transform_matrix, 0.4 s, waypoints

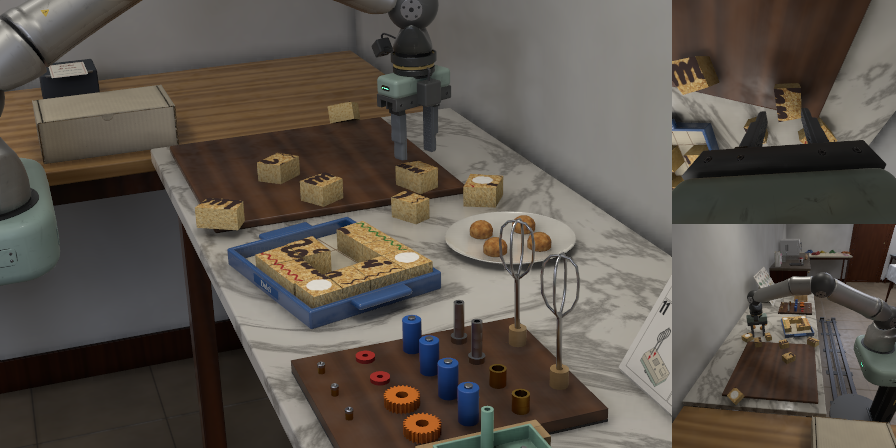R 696 -41 882, 0 0 -100, 94 33 0, 49. Base. Camera 112 -1575 1441, 26 89 -38, 95 -30 -5
matrix: -0.331 0.944 -0.001 0.696 0.944 0.331 -0.005 -0.041 -0.004 -0.002 -1.000 0.882; gripper: 0.049
base: 0.000 0.000 0.000

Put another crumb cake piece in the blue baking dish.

matrix: -0.328 0.945 0.003 0.703 0.945 0.328 -0.003 -0.036 -0.004 0.002 -1.000 0.878
